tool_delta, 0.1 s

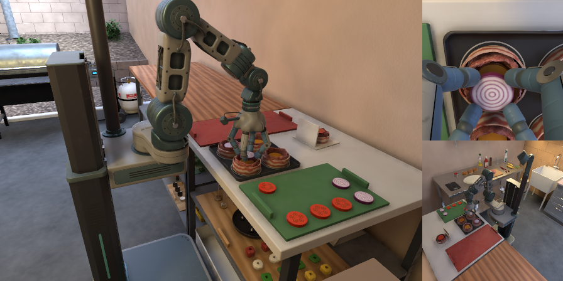R 132 460 852, 0 100 0, 37 0 93, 47, tips 0 -34 157, 33 0 157, 0 32 157, -33 0 157. Base. Camera 527, 0 44 90, 100 -1 0

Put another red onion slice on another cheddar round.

R501501500500501500485t500504499i493500498m500493498r507500498 B500500500
